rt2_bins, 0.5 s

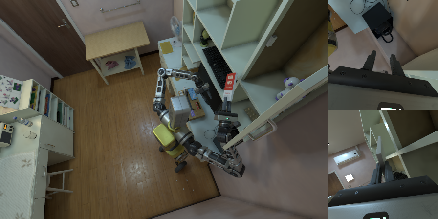R 282 -174 874, 68 64 35, 72 -65 -22, 11. L 405 10 516, 2 -78 -63, 61 -48 62, 40. Base. Camera -207 -332 1632, 22 39 -89, 79 -61 -8

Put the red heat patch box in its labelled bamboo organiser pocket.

0 125 115 81 62 98 145 234 109 98 219 76 169 112 162 128 128 128
